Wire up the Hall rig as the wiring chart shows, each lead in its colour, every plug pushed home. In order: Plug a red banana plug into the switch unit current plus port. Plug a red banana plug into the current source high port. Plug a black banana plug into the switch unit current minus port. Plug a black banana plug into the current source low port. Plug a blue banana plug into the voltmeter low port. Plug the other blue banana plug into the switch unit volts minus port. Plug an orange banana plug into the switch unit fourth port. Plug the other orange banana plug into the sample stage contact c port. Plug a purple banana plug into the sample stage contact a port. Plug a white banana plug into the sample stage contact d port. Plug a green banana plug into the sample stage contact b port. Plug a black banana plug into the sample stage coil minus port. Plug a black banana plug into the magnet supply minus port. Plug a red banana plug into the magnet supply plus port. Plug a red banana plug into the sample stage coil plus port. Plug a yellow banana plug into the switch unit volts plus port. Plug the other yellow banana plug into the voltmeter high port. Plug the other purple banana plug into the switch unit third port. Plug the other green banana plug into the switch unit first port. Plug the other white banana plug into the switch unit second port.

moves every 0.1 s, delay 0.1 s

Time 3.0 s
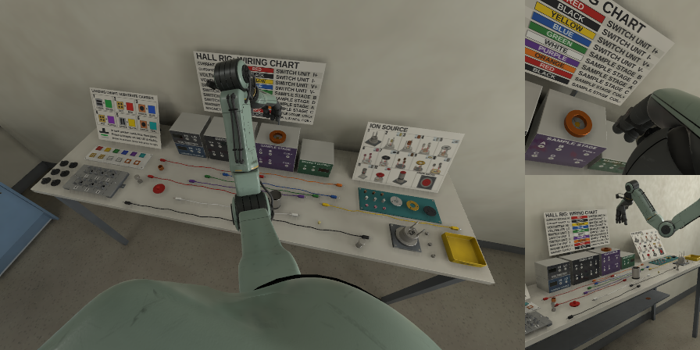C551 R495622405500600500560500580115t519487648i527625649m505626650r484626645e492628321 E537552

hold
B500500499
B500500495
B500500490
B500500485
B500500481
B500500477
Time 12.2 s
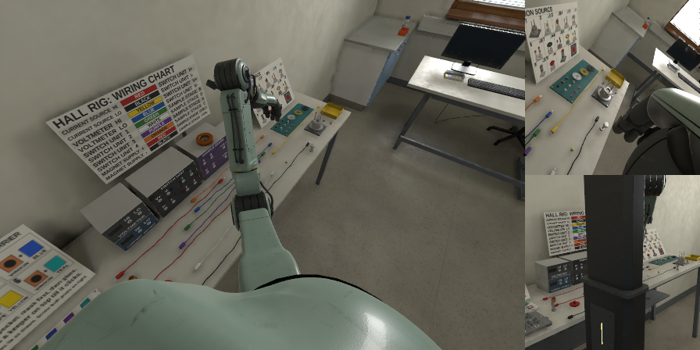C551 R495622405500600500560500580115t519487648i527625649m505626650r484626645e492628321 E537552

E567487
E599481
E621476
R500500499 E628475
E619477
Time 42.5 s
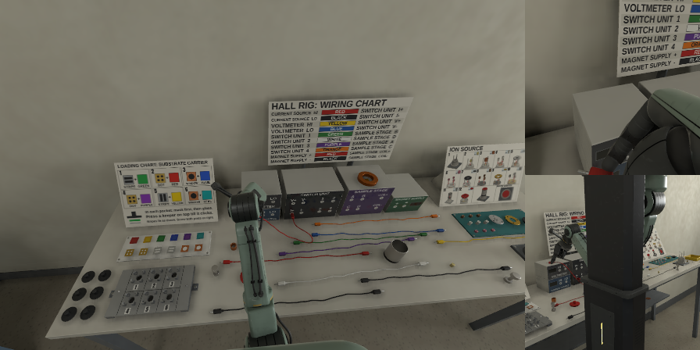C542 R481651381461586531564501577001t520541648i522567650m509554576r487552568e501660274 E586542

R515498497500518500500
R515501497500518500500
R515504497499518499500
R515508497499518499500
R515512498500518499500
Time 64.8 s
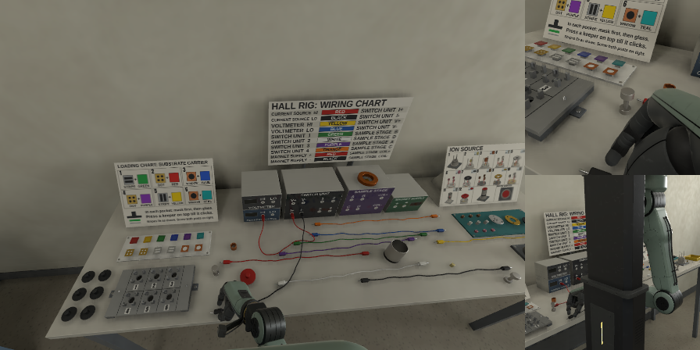C542 R464705310452587489480501598010t519536649i521577650m508553590r487548580e516666203 E586542

R499505500
hold
hold
Rt499504500i500496500
Rt499506500i501494500
Ri501494500
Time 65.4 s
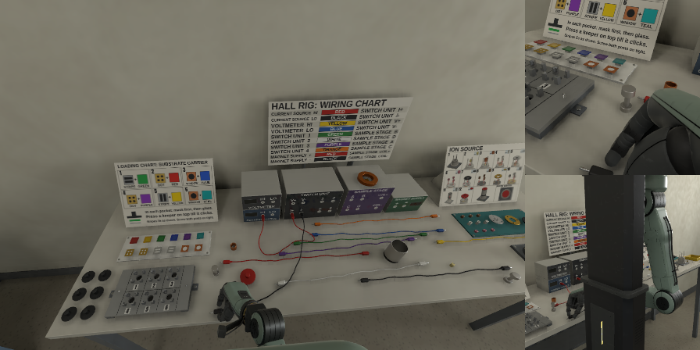C542 R464706310451587489480501598008t520537649i521575651m508553590r487548580e516666203 E586542

Rt499507499i501494500
Rt499508499i501494500
Rt498505499i500497500
Rt499508497i501493497m500500499r500500499
Rt499514495i502487495m500499496r500500497
Rt500520493i503482493r500500496
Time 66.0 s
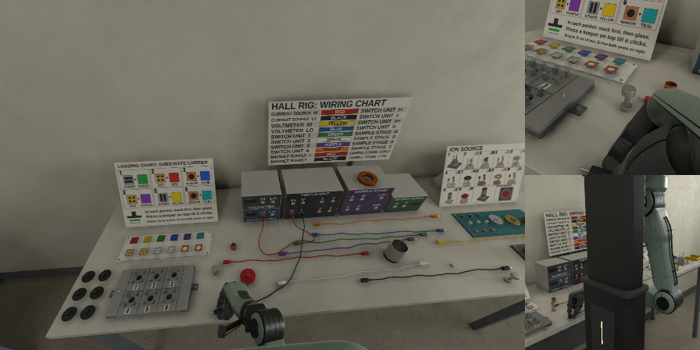C542 R464706310451587489480501598001t521540650i522569651m508553589r487548579e516666203 E586542

R500503500m500500496r500500496
R501501501m500500496r500500497
R502495502m500500496r500500497
R505487505500502500500m500500496r500500497
R508478510500504500500t501514496i503486495m500500496r500501497
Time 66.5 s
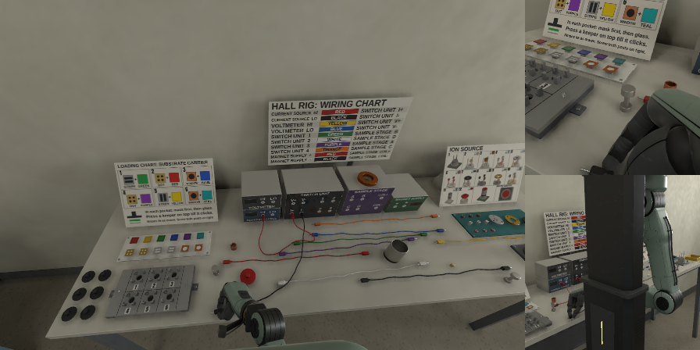C542 R465704310451587489480501598000t520542649i522568650m508552582r487549573e516666203 E586542

R511472517500507500500t500509497i501492497m500500496r500501497
R514468527500512500500t501509498m500500497r500501497
R515467533500515500500t501510497i501490497m500501497
R515468536500517500500t501512497i502488496r500501498
R515469536500518500500t502514496i503486495m500501499r500502499
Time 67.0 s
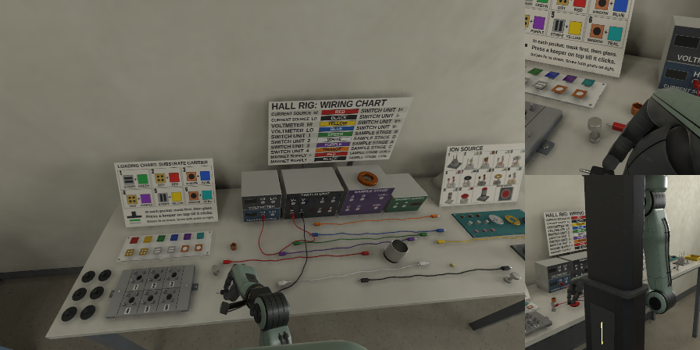C542 R471688324450586499501501600000t520542649i522569650m508553577r487550569e513669215 E586542

R515468535500518499500t502516495i503484494
R514467534500518499500t502518494i502483493
R514467532500518499500i502482493
R513467531500518500500
R513466530500518500500
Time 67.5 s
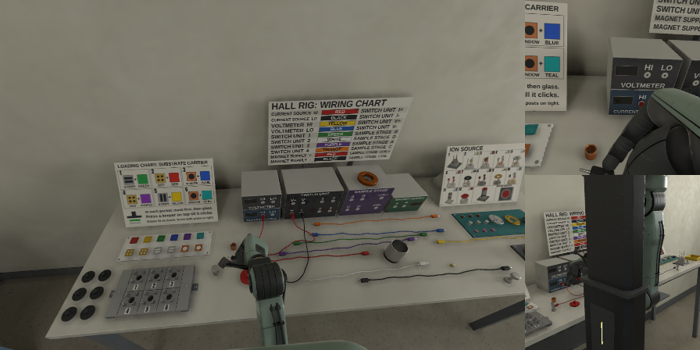C542 R479672341452587514531502595000t520542649i522568650m508554576r487552568e511670231 E586542

R513466528500518499500
R513466527500518499500
R514467527500518499500
R513469526500518499500
R513471525500518499500
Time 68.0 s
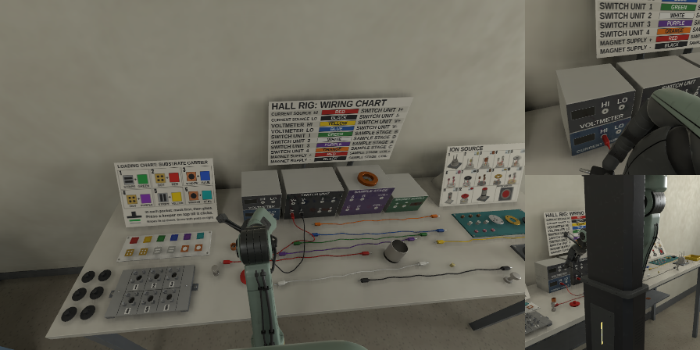C542 R487654358460586530562502579000t520542649i522568650m508554576r487552568e506667255 E586542

R514474524500518500500
R514478523500518500500t503518494
R515485523500518499500
R515493522500518499500
R516503520500518499500
